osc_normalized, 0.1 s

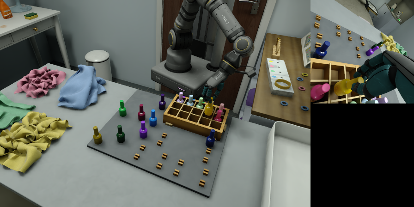R 305 328 922, 0 0 -100, 91 -41 0, 7, tips 12 29 104, 20 48 105, 5 49 105. Base. Camera 948 589 1439, -59 -50 -64, -65 76 1

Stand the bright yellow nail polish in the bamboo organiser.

[0.000, 0.002, -0.036, -0.011, 0.010, -0.001, 1.00, 0.000, 0.000, 0.000, 0.000, 0.000, 0.000, 0.000, 0.000, 0.000, 0.000, 0.000, 0.000]
